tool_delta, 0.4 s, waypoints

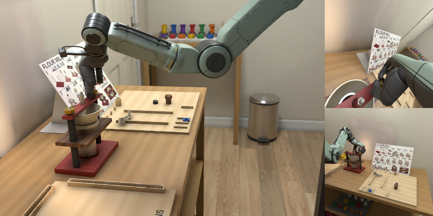R -245 393 1152, 0 100 0, -32 0 95, 1, tips 29 41 128, 25 69 130, 8 54 76, -13 52 67. Base. Camera 582, -1 36 93, 100 3 0

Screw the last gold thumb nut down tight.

R496499500500500500501t494498500i500499499m500499502r500499502 B500500500
